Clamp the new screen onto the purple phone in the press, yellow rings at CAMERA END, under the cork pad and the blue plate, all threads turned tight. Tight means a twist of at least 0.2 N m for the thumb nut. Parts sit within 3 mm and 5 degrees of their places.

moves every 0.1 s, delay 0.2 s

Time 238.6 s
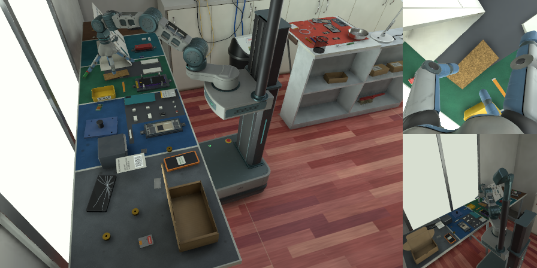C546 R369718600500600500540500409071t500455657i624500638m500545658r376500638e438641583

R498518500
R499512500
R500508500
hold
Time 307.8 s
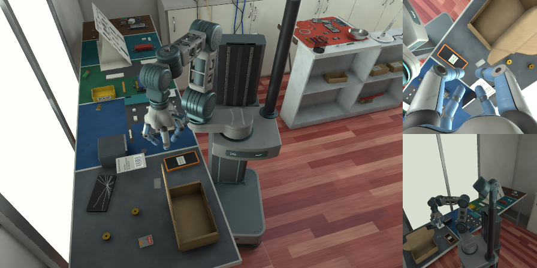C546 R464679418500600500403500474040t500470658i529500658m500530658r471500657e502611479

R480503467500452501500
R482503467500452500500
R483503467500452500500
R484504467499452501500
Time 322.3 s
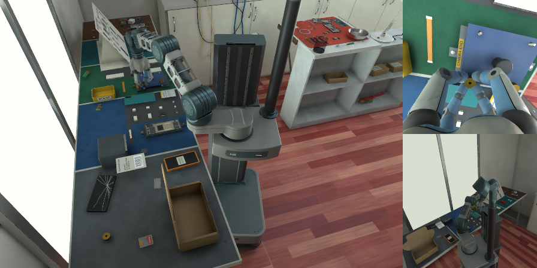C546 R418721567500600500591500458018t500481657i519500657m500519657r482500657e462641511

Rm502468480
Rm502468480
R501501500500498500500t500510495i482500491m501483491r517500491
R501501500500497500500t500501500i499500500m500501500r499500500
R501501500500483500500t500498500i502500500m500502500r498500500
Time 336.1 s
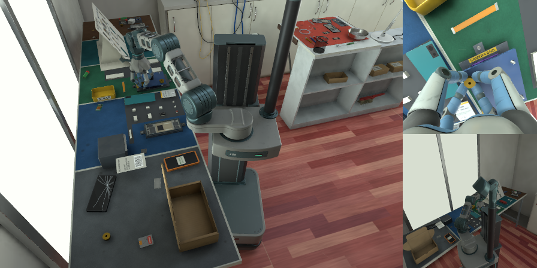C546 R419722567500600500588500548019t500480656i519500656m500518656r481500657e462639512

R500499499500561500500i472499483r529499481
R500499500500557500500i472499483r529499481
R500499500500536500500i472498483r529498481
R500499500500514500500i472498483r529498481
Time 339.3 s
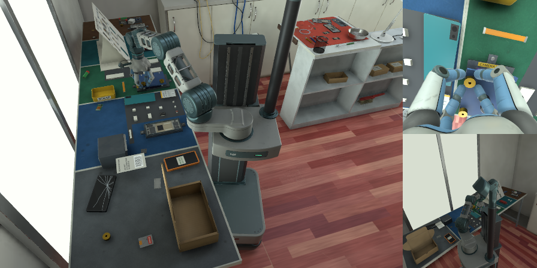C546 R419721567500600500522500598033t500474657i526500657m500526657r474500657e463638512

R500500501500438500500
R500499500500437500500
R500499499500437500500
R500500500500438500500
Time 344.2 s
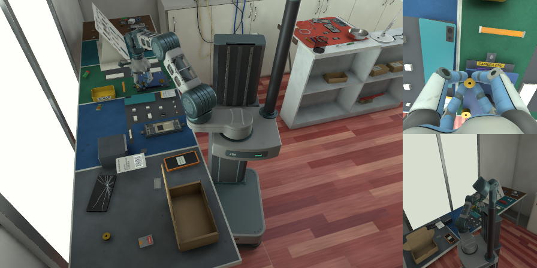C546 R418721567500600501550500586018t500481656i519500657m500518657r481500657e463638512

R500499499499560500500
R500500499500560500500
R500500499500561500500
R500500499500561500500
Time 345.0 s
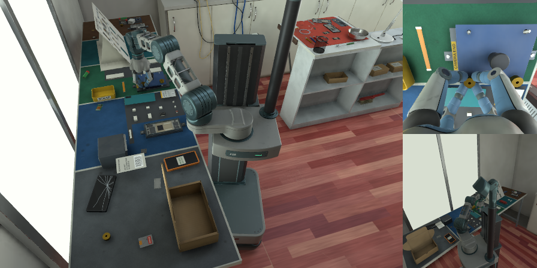C546 R419722567500600500584500446018t500481656i518500657m500518657r481500657e462641511

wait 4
R500501499
Rt500519490
hold
hold
R500501499500498500500t500510495i484500491m500484491r516500491
R500501499500493500500t500500499i499500500m500501500r500500501
R500501500500473500500t500498500i502500500m500502500r498500500
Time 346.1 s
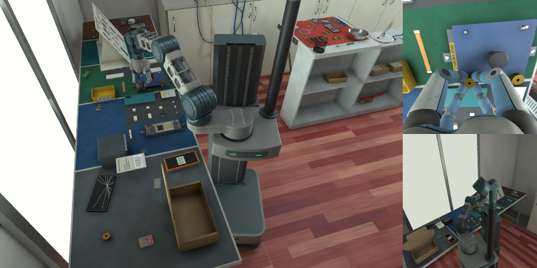C546 R419722567500600500583500444018t500481657i519500657m500518657r481500657e462641511

R500501500500451500500t500496500i504500500m500504500r496500500
R500501500500439500500r496500499
R500501500500437500500m500503500
R500501499500437500500i502500500
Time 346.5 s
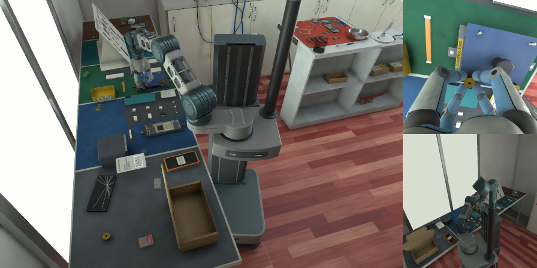C546 R419721567500600500597500477024t500478657i521500657m500521657r478500657e462641511

R500501500500438500500i502500500m500502500
R500501500499438500500m500502500
R500500500499437500500
R500500500500437500500
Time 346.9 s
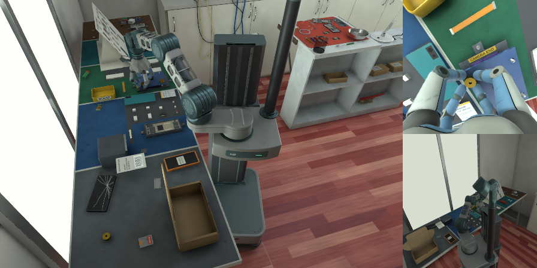C546 R419722566500600501578499562028t500476657i523500657m500523657r475500657e462639511

R500500500500438500500
R500501500500438500500
R500501501500438500500m500499500
R500500500500437500500
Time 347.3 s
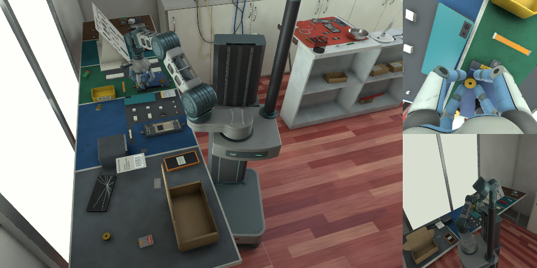C546 R418722566500600500500500600029t500476657i524500657m500524657r475500657e463637512

R500500500500437500500
R500500500500438500500r500500501
R500500500500438500500
R500500500500437499500
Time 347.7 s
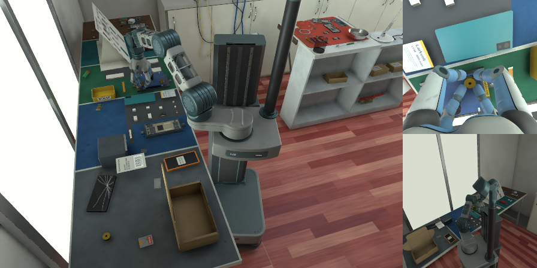C546 R418722567500600500422499562028t500476657i524500657m500523657r475500657e463636513

R499501500500437499500e499500501
R500501500500438500500
R500501499500438500500
R500501499500438500500
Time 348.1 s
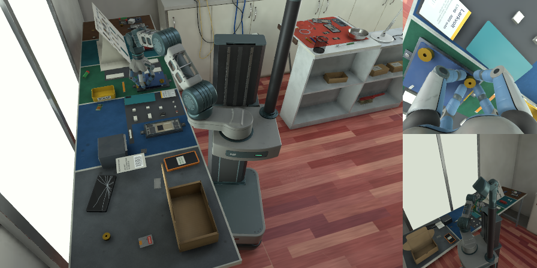C546 R419722567500600500403500478028t500476657i524500657m500523657r477500657e463635515

R500501500500437500500
R500501499500437500500r498500500
R500501499500438499500
R499500500500438499500
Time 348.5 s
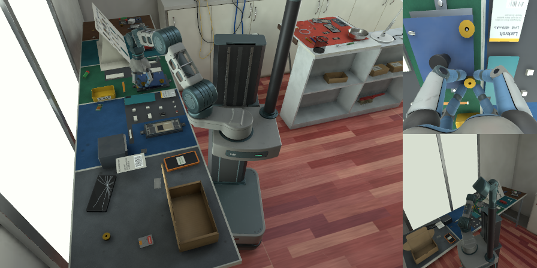C546 R419722567500600500456500410028t500476657i524500657m500523657r477500657e464633515

R500500500500442500500i499500500r498500501
R500500500500462500500
R500500500500485500500r500500501
R500500500r501500499
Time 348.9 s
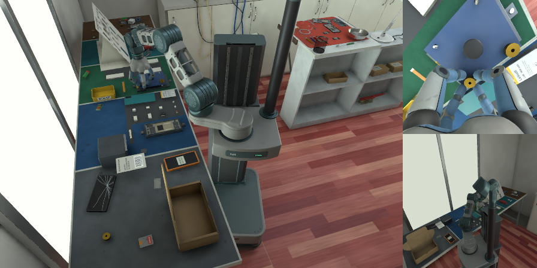C546 R418722567500600500541500409028t500476657i524500657m500523657r475500657e465632517

Rr501500499
Ri501500500
Rt500503501i497500501m500497501r499500500
R500500500500502500500
R500501500500503500500t500503501m500496501
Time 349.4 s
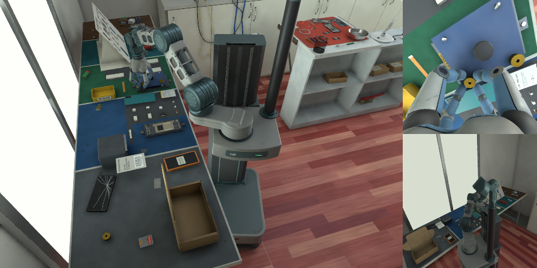C546 R418722566500600500553500415028t500476657i523500657m500523657r475500657e465632517

R500501500500504500500t500505500i495500500m500495500
R500501499500508500500t500504498i493500497m500493497r506500498
R500502499499514500500t500512493i480500489m500480488r519500491
R500502499499527500500t500520488i470500480m500468479r530500483
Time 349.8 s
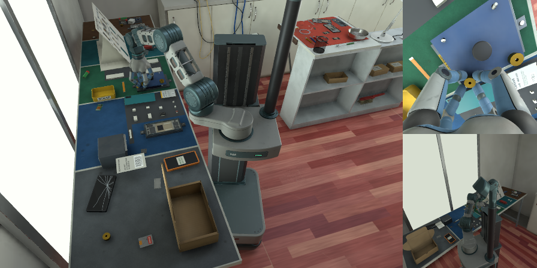C546 R418721567500600501550500413023t500479658i521500658m500521658r474500657e465632517

R500501499500544500500t500522487i468500478m500467477r529500482
R499500499500555500500i469500480r527500484
R500500500500559500500m500468478
R500500500500560500500
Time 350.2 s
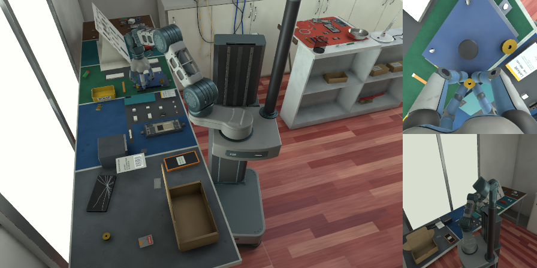C546 R419722567500600500513500401019t500481656i518500656m500519657r480500655e465633516

R500500500500561500500
R499500500500560500500
R497500503501561500500i476500484r532500481
R497500503501561500500
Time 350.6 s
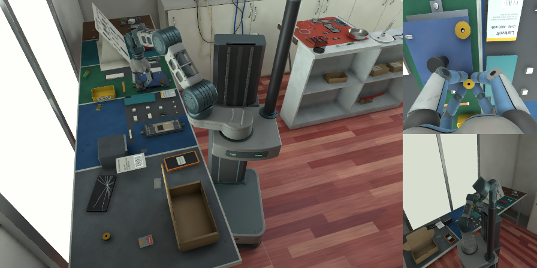C546 R419722566501600499435500424019t500481656i514500655m500519657r476500656e464634515

R498500504501561500500t500520489r533500480
R499500504500561501500
R500500504500561501500m499469479r534500479
R501500504500560500500m499469479
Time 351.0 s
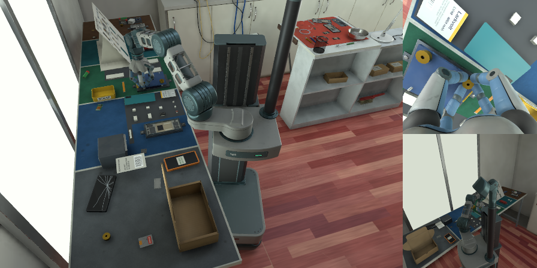C546 R418722565501600500400501501017t500482656i514500655m500518656r476500656e463635513

R502500503500560500500m498469479r533500480
R503500503500561500500i477500485m498469479
R504500502500561500500m498469479r533500479
R504500502499561500500m497468479r534500479
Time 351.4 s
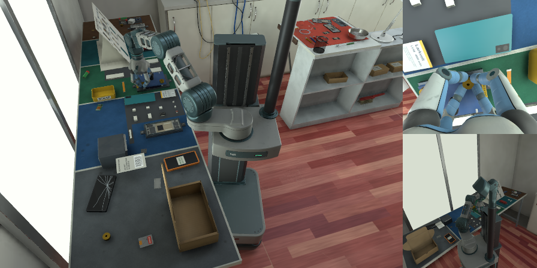C546 R417722566500600500435500576017t500482656i514500655m500518656r476500656e462637513

R505500501499561500500t499519489m497469479
R505500500500561500500t499519489m497469479r533500479
R505500499500561500500t499520489m497469479
R504500498499561500500t499519489m496469479r534500478
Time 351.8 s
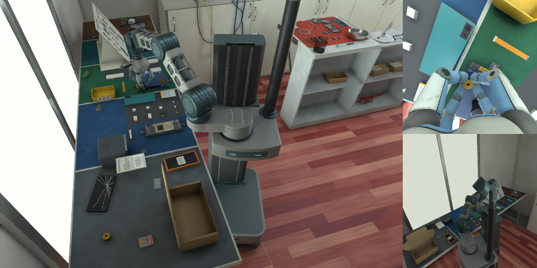C546 R417722567500600500516500599017t500482656i515500655m500518656r476500656e462639512

R504500498499561500500t499519489m496468479
R503500498500561500500t499520489m496468479
R501501499500562500500t499520489i473500483m496468479r531500480
R501501498499562500500t499520489m496468479
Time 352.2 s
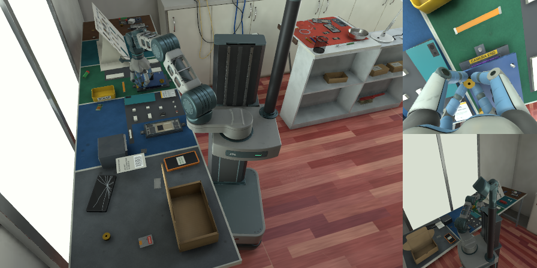C546 R418722567500600500585500553019t500481656i517500656m500519656r479500655e462640512

R500501498499561500500t499520489m496468479
R500501499500548500500t499520489i472500482m497468479
R499501498500526500500t499521489m496468479
Rt499520489m497468479
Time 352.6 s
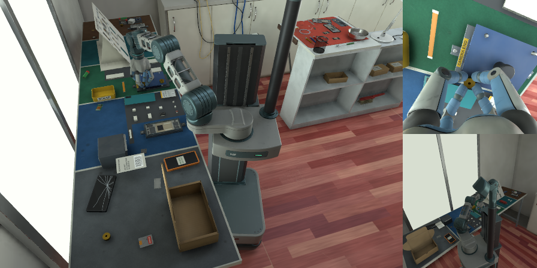C546 R419722567500600500595500470019t500481656i518500656m500518656r479500655e462641511

Rt499520489m497468479r529500481
Rt499520489m497468479
Rt499516492i478500487m497475485r522500487
R500501499500499500500t500505498i492500496m499491496r508500496
R500501499500494500500t500499500i501500500m500501500r499500500
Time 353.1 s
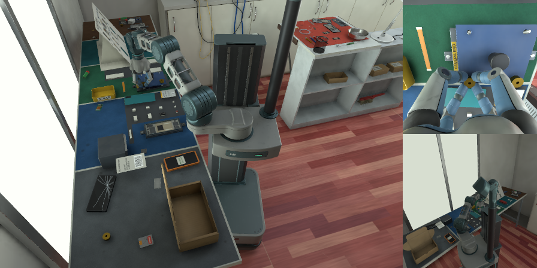C546 R419722567500600500586500450018t500481656i518500657m500518656r481500655e462641511

R500501499499478500500t500497500i503500500m500503500r497500500
R500501500499461500500t500496500i504500500m500504500r496500500
R500501500500452500500
R499501500500450500500
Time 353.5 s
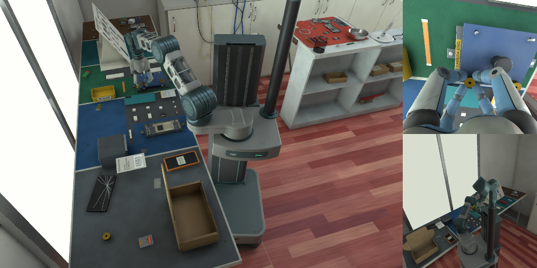C546 R419722566500600500595500468024t500478657i521500657m500521657r478500655e462641511

R500501500500450500500m500502500r502500500
R501501500500450500500m500502500
R500501500500450500500i502500500
R500501500500453500500t500501499
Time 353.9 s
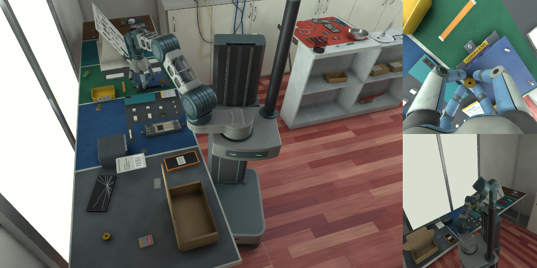C546 R418722567500600500592500538029t500475657i523500656m500523656r477500655e462640511

R500501501499470500500
hold
R500500500500498500500
Ri501500501
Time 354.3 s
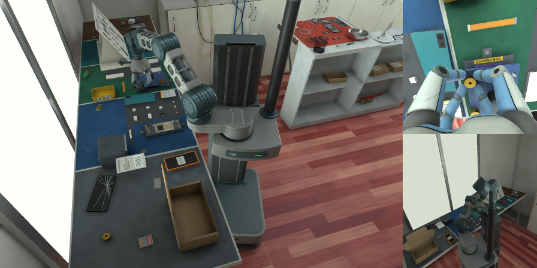C546 R418722567500600500560500580029t500476656i524500656m500523656r478500655e462639512

hold
Ri500500501
R500501500500501500500t500501501i498500501m500498501r499500502
R500501500500502500500t500501502i497500501r499500503
R500501500500503500500t500502501i497500501m500497501r500500502
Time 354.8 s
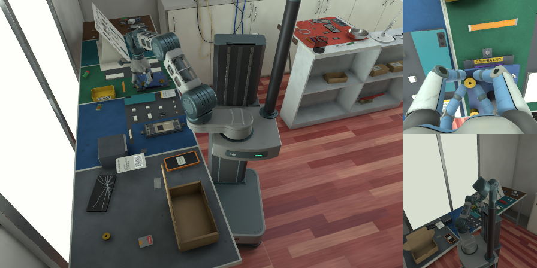C546 R418722567500600500560500580029t500476656i524500657m500524656r478500655e462639512

R500501500500505499500t500503500i496500500m500496500r503500501
R500501499499509499500t500505500i495500500m500496500r504500500
R500502499499514500500i500500499m500500501r501500500
R501502499500523500500t500503499i494500497m500493497r507500497
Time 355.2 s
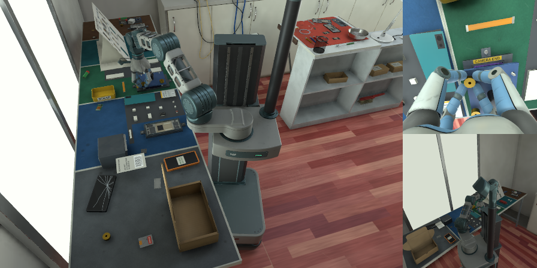C546 R418721567500600501564500577024t500478657i521500658m500521657r478500658e462639512

R501502499500534500500t500511493i480500489m500480489r520500489
R501502500500541500500t500519488i468500480m500468480r531500480
R501501500499543500500t500520488i466500478m500466478r533500479
R500501500500535500500m500467479r532500479
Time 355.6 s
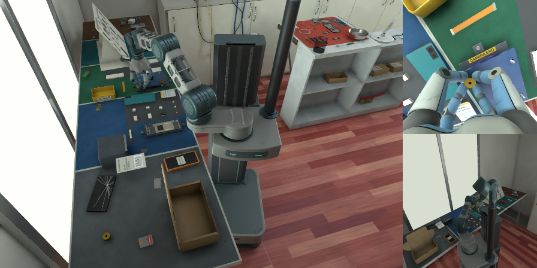C546 R418722567500600500588500548020t500481656i519500657m500520657r481500657e462639511

R500501500500519500500
Rm500468479
hold
hold
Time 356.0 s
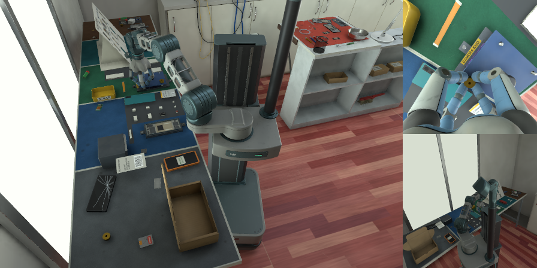C546 R418722567500600500599500512019t500481656i518500656m500519656r481500657e462640511

R500501499500499500500t500510495i482500491m500483491r517500491
R500501499500494500500t500499500i499500500m500499500r499500500
R500501499500477500500t500498500i502500500m500502500r498500500
R500501499499460500500t500496500i504500500m500504500r496500500
R500501499499450500500
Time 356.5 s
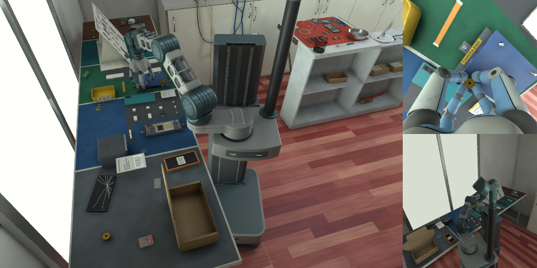C546 R418722567500600501599500515020t500480656i519500657m500520657r480500657e462640511

R500501500500447500500m500503500
R500501500500447500500i502500500
R500501500500452500500i502500500m500502500r499500500
R500501500500469500500
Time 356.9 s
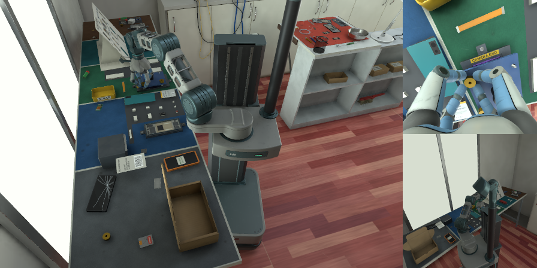C546 R419722567500600500570500571027t500476656i522500657m500523656r476500657e462639512

Ri502500500m500502500
R500500501500498500500
hold
R500500501
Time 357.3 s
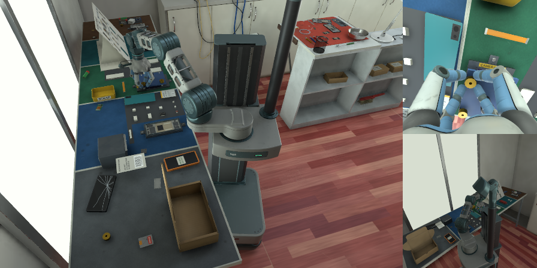C546 R418722566500600500531500595029t500476656i523500656m500524656r475500657e463638512

R500500501500501500500t500502501i499500501m500499501r499500500
R500500501500502500500i498500501m500498501
R500500501500503500500t500502501
R500501500500505500500t500504501i497500501m500497501
R500501500500508500500t500504500i496500500m500496500
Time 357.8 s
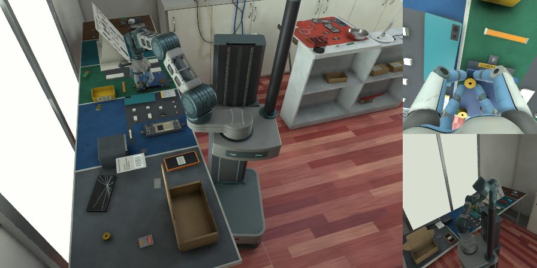C546 R418722566500600500532500595027t500478657i523500657m500524657r474500657e463638512

R500501499500514500500t500499500
R501501500500523500500t500499499i498500500m500501500
R501501500499534500500t500510495i488500494m500488494r513500495
R501501499499542500500t500520490i476500486m500476486r525500487
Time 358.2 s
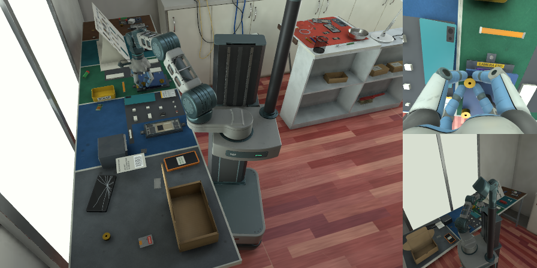C546 R418721567500600501543500590023t500479658i520500657m500521657r473500657e462638512

R501502500499544499500t500525486i466500477m500466478r533500480
R502501499500545499500t500522487m500466478r528500482
R502500499500545500500i469500480m500467479r527500484
R502500499500536500500m500468480
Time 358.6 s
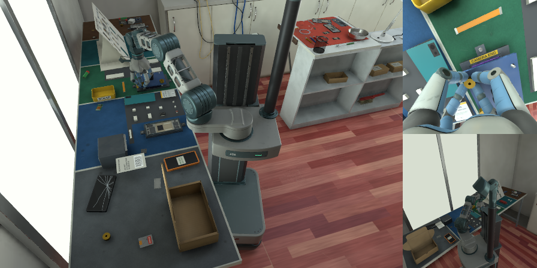C546 R418722567500600500583500556019t500482656i518500656m500520656r480500655e462640512

R502501498499520500500t500521488i470500480m500467479r528500483
Ri472500481r530500481
hold
hold
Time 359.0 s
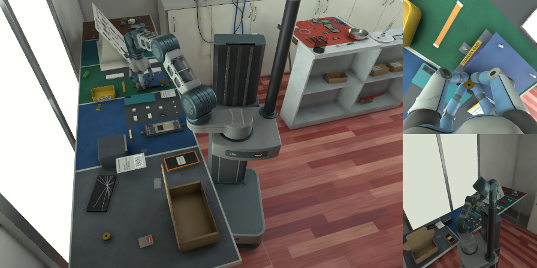C546 R418722567500600500599500513018t500483656i516500656m500520656r478500656e462640512

R502501497500499499500t500511495i485500492m500482491r516500492
R502501497500494499500t500501500i499500500m500501500r499500500
R501501497500476500500t500498500i502500500m500502500r498500500
R501501497499457500500t500496500i504500500m500504500r496500500
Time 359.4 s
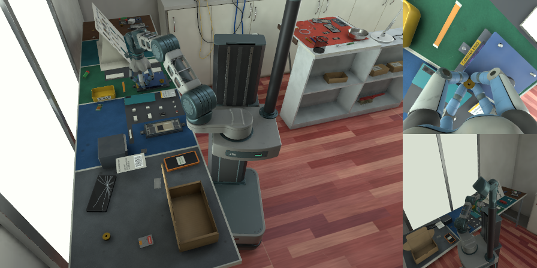C546 R418722567500600501599500514019t500482656i517500656m500520657r478500656e462640512

R501501498499446499500t500497499m500503500r496500500
R501501499500447499500i501500499m500503500r498500500
R500501499500465500500r502500500
Rm500502500
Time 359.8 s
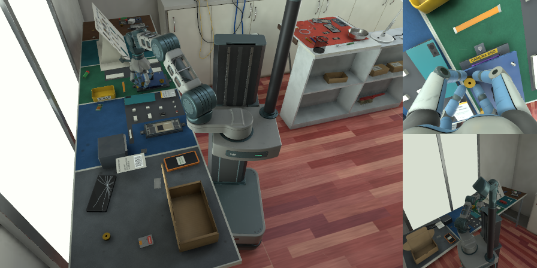C546 R418722567500600500574500568027t500478656i521500656m500523657r474500656e462639512

Rm500502500r503500500
Ri499500499
hold
Rt500501502i503500502m500499502r501500502
R500500500500502500500
R500500500500503500500t500502501m500498501r502500501
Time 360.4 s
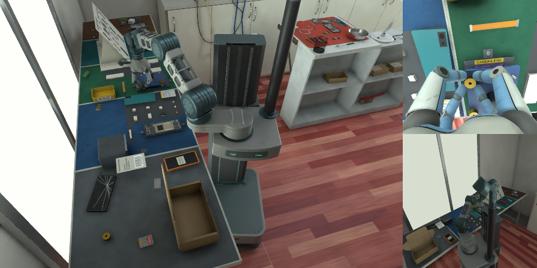C546 R418722566500600500558500582028t500478656i522500656m500525656r477500656e462639512

R500501500500505500500t500504500i502500500m500496500r504500500
R500502500500509500500t500505500m500495500r505500500
R501502500500514500500t500500501r505500500
R500502501500523500500t500507496i487500495m500488494r512500494
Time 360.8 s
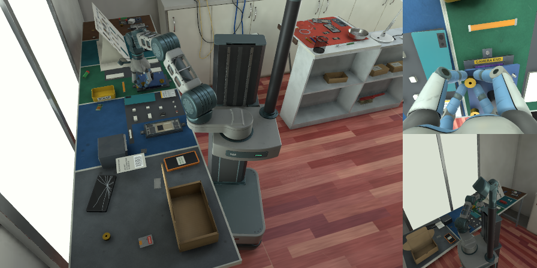C546 R418721566500600500561500579024t500479657i524500657m500523657r478500657e462639512

R500502501500535500500t500516491i474500487m500476486r523500486
R499502501500543500500t500523486i466500480m500468478r531500478
R500501501500545500500i470500481
R500501501500536500500i471500482
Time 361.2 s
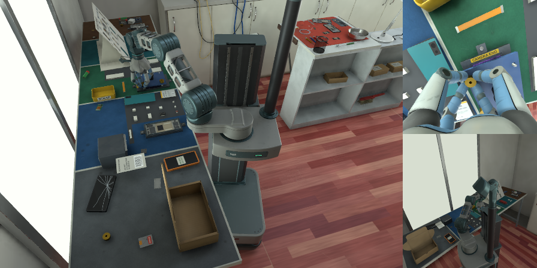C546 R419722566500600500583500556020t500481657i521500656m500520657r482500657e462639512

R501501502500520500500i469500481
R502501502t500519488r528500481
hold
hold
